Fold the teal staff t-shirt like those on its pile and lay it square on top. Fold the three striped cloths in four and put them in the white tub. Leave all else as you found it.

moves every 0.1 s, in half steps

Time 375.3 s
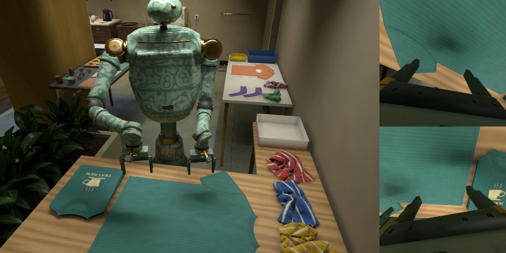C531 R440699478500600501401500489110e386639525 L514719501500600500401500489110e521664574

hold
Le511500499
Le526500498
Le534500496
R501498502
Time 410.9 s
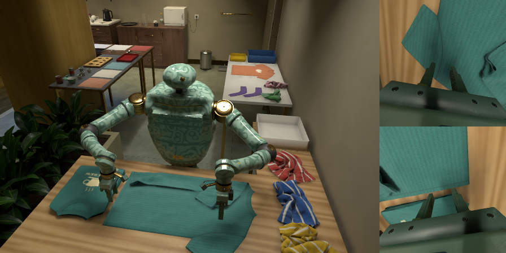C531 R409730471500600500484500401044e370679532 L533730442496596474515526595036e592689500

R530500480500492500500 L539500518500492500500 B500503479
R533500480500492500500 L541498517500492500500 B500503478
R533500478500490500500 L541500517500492500500 B500503477
R531498477500490500500 L539500518500490500500 B501503477
R530498480498492501500 L538498516500490500500 B501503478
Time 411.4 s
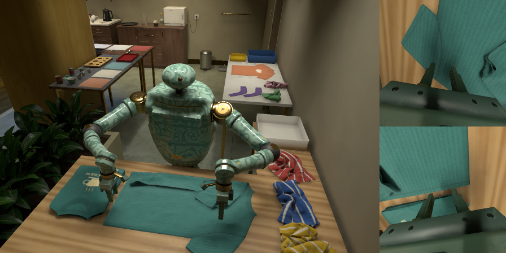C531 R409730471500600500484500401044e374679534 L533730443496596474515527595036e595686498

R530500480497492499500 L537500514502492499500 B500503479
R528500480499492498500 L535500515502494499500 B500503480
R526498484500492500500 L533498514500494500500 B500503482
R521498484500494500500 L527498513500494500500 B500502484
R518498488500496500500 L524500510500494500500 B500502486
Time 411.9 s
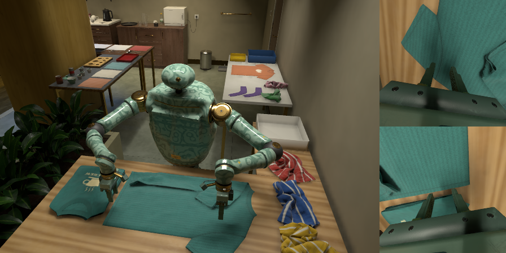C531 R409730471500600500484500401044e378680536 L533730443496597474516526595036e597682495

R513498491500496500500 L518498508500496500500 B500502489
R510500493 L514500506500496500500 B500501493
R507500496498498501500 B500501496
hold
R501500502 L501498502
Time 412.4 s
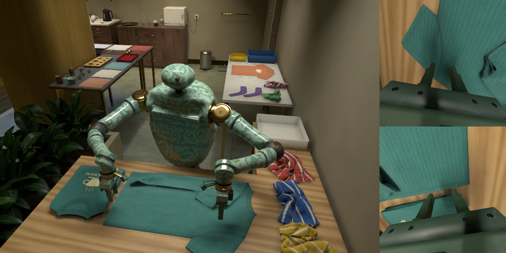C531 R409730471500600499484499401044e379680537 L533730443496597474515526595036e598680494

hold
hold
R497504486 L493500465504500500500
R494510472500500500497 L487504430511500499500
R493514465 L482508419512500498500
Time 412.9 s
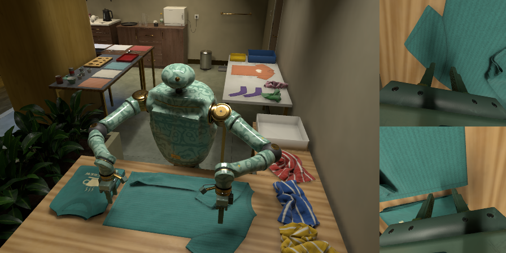C531 R409731468500600500484500401043e381680535 L532730435496597478515522596036e592683490

R494514467500500500496 L482510424511500499500
R496514471 L486512431510500497500
R495518473 L487514434510500497500
R494522476 L487518441511500499500
R495522478498500501497 L488522448511500499500
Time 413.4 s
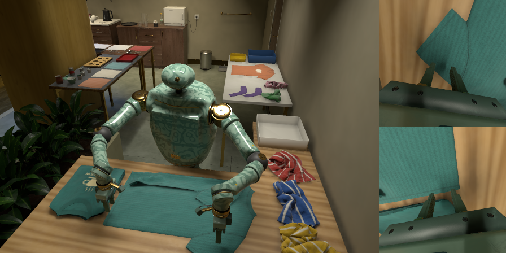C531 R407737460500600500484500401039e389682530 L528735417498599489516511598036e574687479

R497524481 L491526453510500497500
R496526484500500500500 L491530457508500498497
R497528486 L491534462510500497500
R498530488 L492536468510500497500
R497532490 L493538474
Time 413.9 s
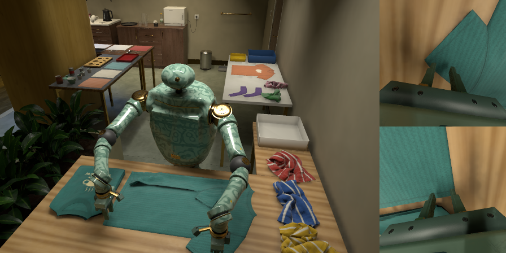C531 R406744455500600500484500401036e395684527 L525743406500600500516500599033e553686473

R499532494500500500497 L495540478500500500500
R501526497500500500497 L498532488
R499518498 L500520496
R498512501 L500512500
R501510502 L500508500
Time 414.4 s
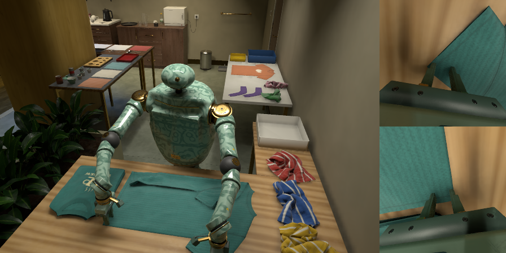C531 R406751454500600500484500401033e399687526 L525751403500600500516500599033e544685472

hold
L500504500
hold
hold
L501504502
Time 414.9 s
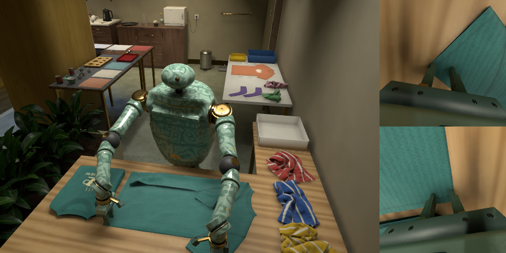C531 R406751454500600500484500401033e399687526 L525751402500600500516500599033e543685472

R501502502500500500492 L500504504500500500492
R500502504 L501504506
R502502508500500500490 L502504508500500500492
R500502509500500500494 L503504510
R500502509500500500490 L503504510502500499493
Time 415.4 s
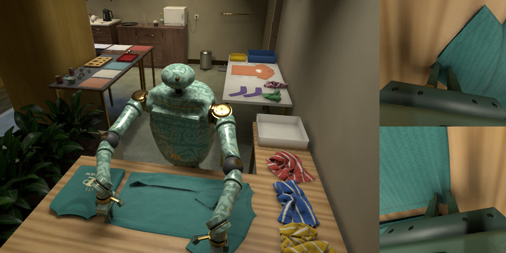C531 R406751456500600500484500401011e397688527 L525751404500600499516501599012e547687472

R500502509 L501504511
R500502509500500500494 L501504511500500500494
R501502511500500500494 L504504512500500500494
R501502511 L504504512
hold
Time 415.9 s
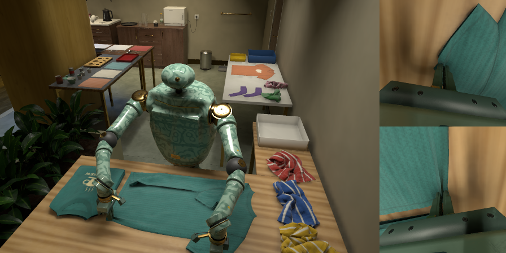C531 R407751458500600500484500401005e394689529 L525751406500600499516501599004e552689473

hold
R498502501500500500490
hold
hold
R498490501496500502500 L502478504501500502500
R499480503492502502500 L502452508502500504500
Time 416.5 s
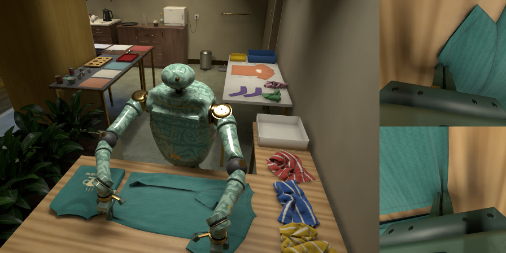C531 R407751458500600499484499401004e393689529 L525749406500600500516500599004e553689474

R500472504489500501500 L502438512
R502472508489500501500 L503436519501500502500
R502476508489500501500 L505440522502500504500
R501478511489500501500 L506442528
R502478512489500501500 L507446535502500504500
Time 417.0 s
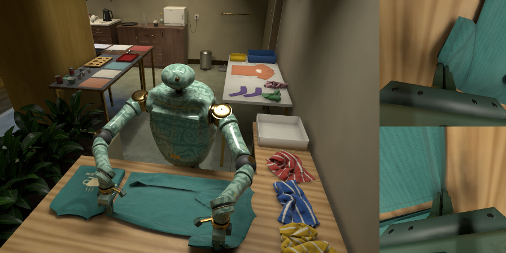C531 R407744460498599489484489402004e385688535 L526733411497600500516500599004e563685474

R501478515489500501500 L506448540
R502480517490500503500 L508450545502500504500
R503482519492500502500 L509452550504500503500
R503482519491500500500 L509458554504500503500
R503482519489500501500 L511462558502500504500
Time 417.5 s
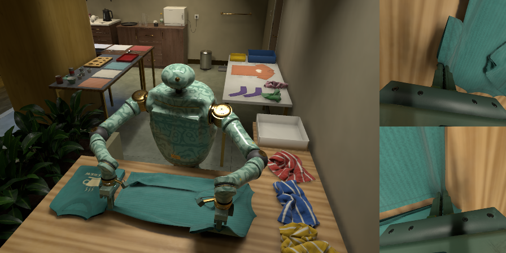C531 R408739464497598480484480403004e379688540 L528721424495600501516499599004e576680478

R504484520489500501500 L511464562502500504500
R505486522489500501500 L512468564505500504500
R503488523489500501500 L511474567
R502490524489500501500 L512478569502500504500
R504492525489500501500 L513484570502500504500
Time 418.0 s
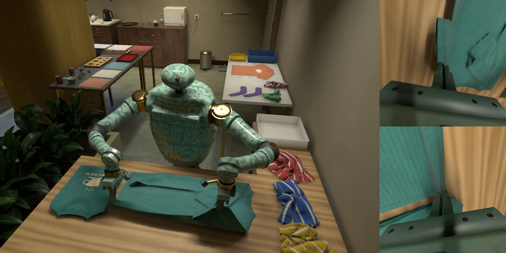C531 R408736470495595470484470406004e373688547 L532713441492600502516499599004e590675485

R506492524490500503500 L512488573
R504494525492500502500 L511494571504500503500
R504498525491500500500 L513500570505500504500
R503500523489500501500 L513504570503500505500
R503500523489500501500 L513510570
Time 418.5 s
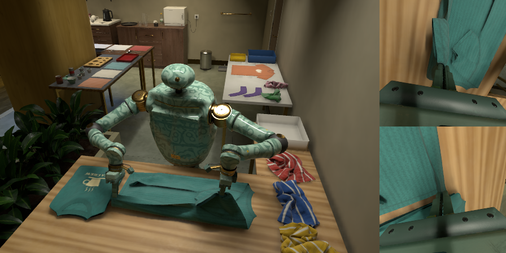C531 R410735476494592462485461409004e369690554 L535712460489599504516498599004e601670496

R503502523489500501500 L511516567502500504500
R503506523490500503500 L511520567
R505508522490500503500 L511524562502500504500
R504508520489500501500 L510528561502500504500
R503510519489500501500 L510532556502500504500
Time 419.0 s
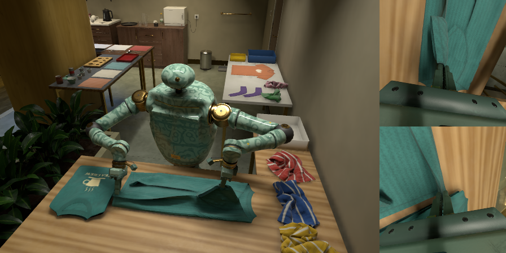C531 R411736482492588453486452413004e366692561 L538718477486599504516498599004e610664507

R502512517489500501500 L509538552502500504500
R504514516489500501500 L508542545502500504500
R503514514489500501500 L507544542502500504500
R502516512489500501500 L506548537502500504500
R502518512489500501500 L505550531
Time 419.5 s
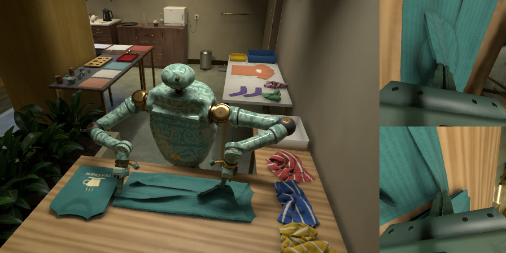C531 R411740486491583445486444418004e365696567 L540730489483598506516497599004e614659514

R500518509490500503500 L504552525502500504500
R501518506490500503500 L504556520
R502520504489500501500 L505558513501500502500
R502520504489500501500 L503552510501500502500
R499512503 L500532504501500502500
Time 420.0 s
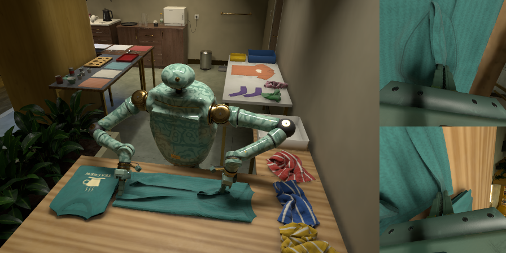C531 R412746488490577437487436424004e366700572 L541745494481598507516496599004e613662513

hold
hold
hold
hold
hold
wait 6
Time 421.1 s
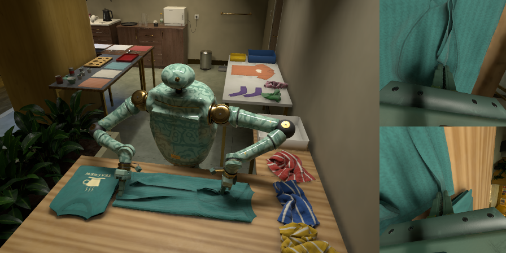C531 R412746488489577437487436424004e366700573 L541746494481598507516496599004e613662513

R501500497512500498510e499486480 L501500502501500502509
R499502494525500496524 L501500502500500504522
R498502492531500495500 L500500500500500504500
R500500496534500496500 L500500500503500505500
R500502500536500495500 L500500504502500508500
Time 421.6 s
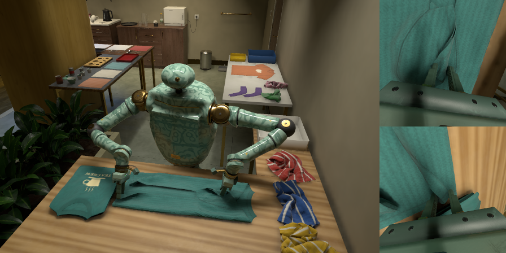C531 R411747486493590458485457411028e366696564 L541746494477597508517496599026e614661514

R500504504536500495500 L501502506500500513500
R502504508536500495500 L502502508501500515500
R503502510536500495500 L503502510500500513500
R501500520528500497500 L502502517502500512500
R504500532519500497500 L503500523502500512500
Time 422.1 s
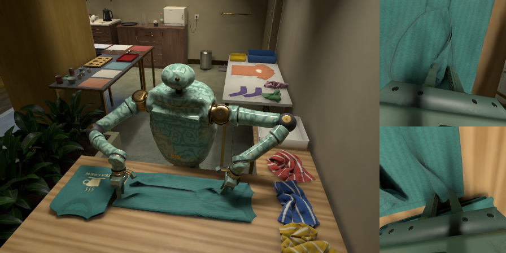C531 R412748490497599486484485402028e369691555 L541747497465593509517497598026e615656518

R507500539516500496500 L503498528503500510500
R507500539516500496500 L504498529503500510500
R505502536515500499500 L503500528503500510500
R504496534515500499506 L506496524503500510508
R504466529 L505470509e505478527
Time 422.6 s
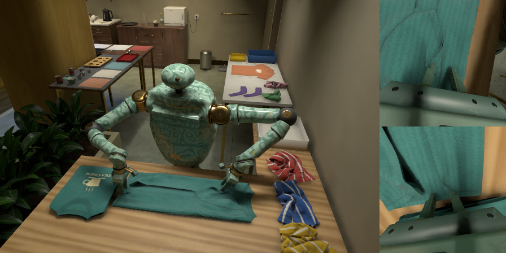C531 R414747499500600499484499401034e368689555 L543746503457589511517496598034e616651522

R503436519 L502442487
R504428503 L496432459497500490500
R505434488502500499504 L491436432495500478504
R508438480 L489438415494500472500
R506438481 L490438413491500471500
